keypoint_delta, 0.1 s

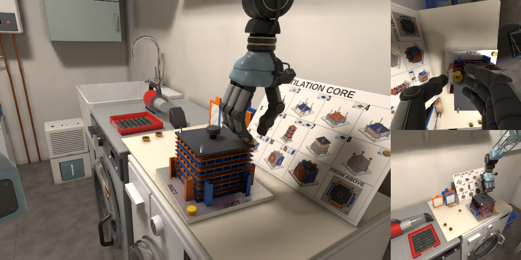R 140 208 568, 0 100 1, -94 1 -35, 35, tips 0 -30 176, 30 27 178, 0 28 178, -30 27 178. Base. Camera 402, 1 36 93, 100 -3 0

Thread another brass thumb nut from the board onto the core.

R493484512491499506507499493t500500500i500500500m500500500r500500500 B500500500
